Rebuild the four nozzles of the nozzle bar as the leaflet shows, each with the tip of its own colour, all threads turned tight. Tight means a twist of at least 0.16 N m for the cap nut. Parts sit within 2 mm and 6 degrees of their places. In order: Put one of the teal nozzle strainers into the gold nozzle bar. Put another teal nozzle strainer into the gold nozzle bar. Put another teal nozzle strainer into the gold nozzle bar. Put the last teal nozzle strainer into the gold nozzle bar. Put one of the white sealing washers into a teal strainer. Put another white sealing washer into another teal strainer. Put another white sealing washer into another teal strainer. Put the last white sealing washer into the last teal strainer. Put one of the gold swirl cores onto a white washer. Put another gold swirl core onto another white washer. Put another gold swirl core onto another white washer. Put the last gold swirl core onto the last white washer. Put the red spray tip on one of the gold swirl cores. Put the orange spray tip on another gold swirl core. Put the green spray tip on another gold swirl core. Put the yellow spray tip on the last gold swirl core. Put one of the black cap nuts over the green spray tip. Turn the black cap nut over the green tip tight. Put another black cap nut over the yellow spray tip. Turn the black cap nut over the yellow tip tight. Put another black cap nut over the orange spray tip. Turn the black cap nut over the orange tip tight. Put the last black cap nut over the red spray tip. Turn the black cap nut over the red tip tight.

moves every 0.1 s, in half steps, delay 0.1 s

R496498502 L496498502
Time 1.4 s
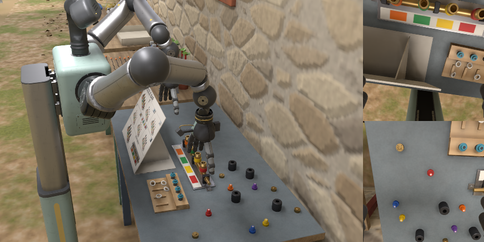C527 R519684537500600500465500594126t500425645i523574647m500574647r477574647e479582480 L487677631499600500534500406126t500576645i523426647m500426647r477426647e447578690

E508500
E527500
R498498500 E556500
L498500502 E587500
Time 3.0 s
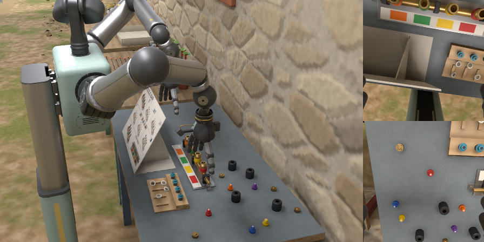C527 R519684537500600500465500594126t500425645i523574647m500574647r477574647e479582480 L487677631499600500534501406126t500576645i523426647m500426647r477426647e448578690

hold
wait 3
R496492500e502492504 L496492500e502494500
R496476500e502478504 L496478500e502480500
R498462502e504464504 L496464502e502466500
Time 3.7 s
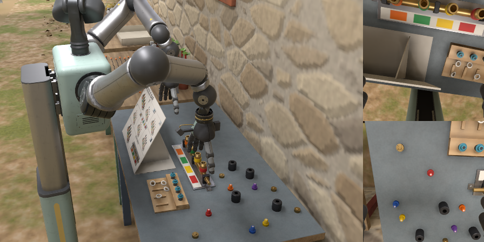C527 R518683537500600500465500594126t500425645i523574647m500574647r477574647e479581480 L487675631499600500534501406126t500576645i523426647m500426647r477426647e447577690

R498458502e506460504 L496460502e502462500
R496466502e504466504 L496466502e502468500
R496482500e504482504 L498482502e502482500
hold
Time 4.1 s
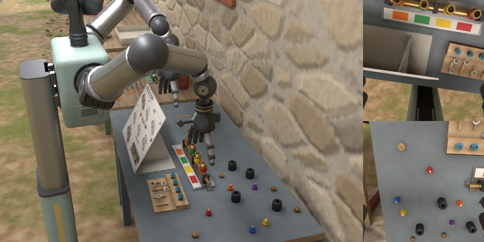C527 R518676537500600500465500594126t500425645i523574647m500574647r477574647e479574480 L487668631499600500534500406126t500576645i523426647m500426647r477426647e447570690

L498498500
hold
R496496502
hold
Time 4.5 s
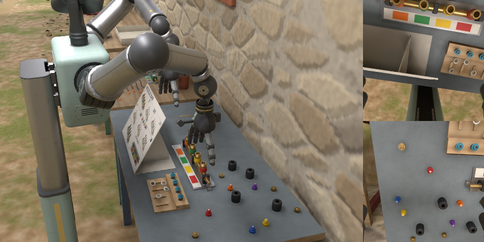C527 R519676536500600500465500594126t500425645i523574647m500574647r477574647e479573480 L487668631499600500534501406126t500576645i523426647m500426647r477426647e447569690

E491500
E471500
E442500
E411500
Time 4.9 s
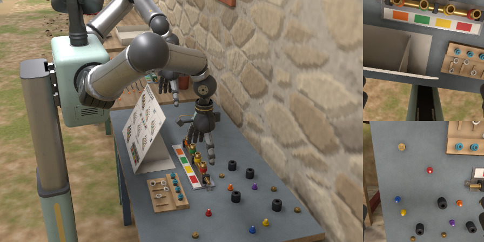C527 R518675537500600500465500594126t500425645i523574647m500574647r477574647e479573480 L487668631499600500534501406126t500576645i523426647m500426647r477426647e447569690

E383500
E361500
E345500
E340500
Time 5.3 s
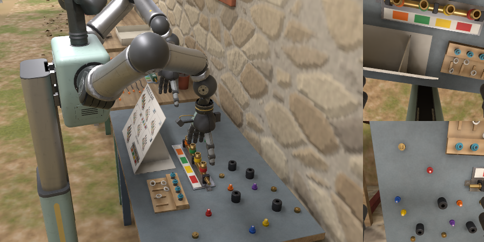C527 R519676537500600500465500594126t500425645i523574647m500574647r477574647e479573480 L487668631499600500534501406126t500576645i523426647m500426647r477426647e447569690

E343500
E355500
E374500
E400500
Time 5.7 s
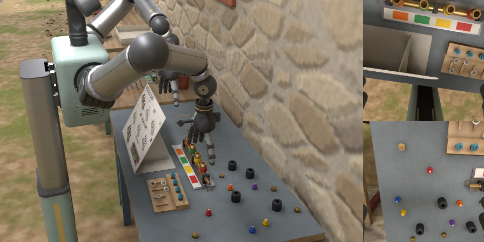C527 R519676537500600500465500594126t500425645i523574647m500574647r477574647e479573480 L487668631499600500534501406126t500576645i523426647m500426647r477426647e447569690

E433500
hold
hold
hold
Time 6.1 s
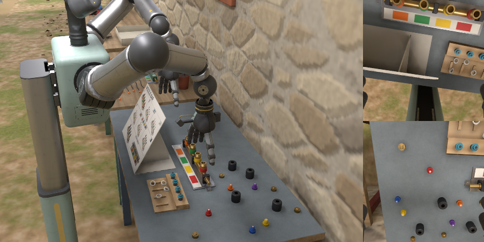C527 R518675537500600500465500594126t500425645i523574647m500574647r477574647e479573480 L487668631499600500534501406126t500576645i523426647m500426647r477426647e447569690

hold
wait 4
R498498500
R498498498500502500500
R500496494502504498500
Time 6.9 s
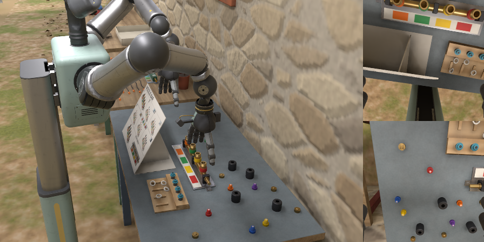C527 R519676536500600500465500594126t500425645i523574647m500574647r477574647e479573480 L487668631499600500534501406126t500576645i523426647m500426647r477426647e447569690

R500494490504506498500
R500494488504508498500e488504488
R502496486504510500500e488502490
R502496484504510500500e488506486
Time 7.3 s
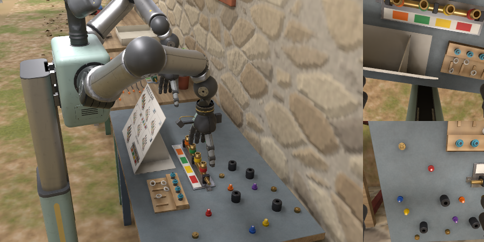C527 R519675534501600503470498595126t500425645i523574647m500574647r477574647e477575476 L487668631499600500534501406126t500576645i523426647m500426647r477426647e447569690

R502496482506512498500e482512478
R502496480508512498500e480516476
R500498480508512500500e480520474
R500500482510514500500e480524474
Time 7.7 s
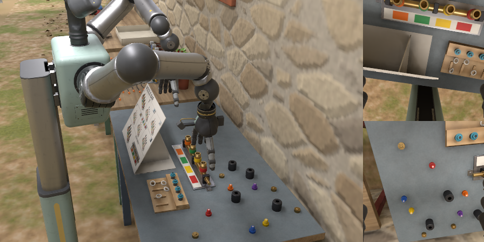C527 R521674530502600508479492597126t500425645i523574647m500574647r477574647e472577471 L487668631499600500534501406126t500576645i523426647m500426647r477426647e447569690

R500502484510514500500e480526474
R498504486512514502500e480530472
R498506488514514502500e480536472
R498508492514514502500
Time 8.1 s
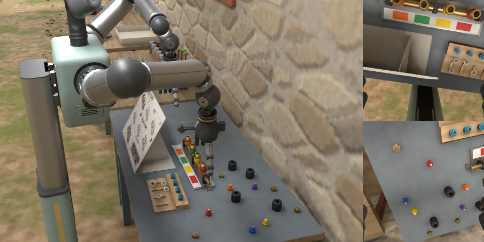C527 R521675526503599517490483598126t500425645i523574647m500574647r477574647e467584465 L487668631499600500534500406126t500576645i523426647m500426647r477426647e447569690

R496512498516514502500
R496514504516512504500e490550476
R496516510518510504500e496556482
R496518518518508506500e498560480
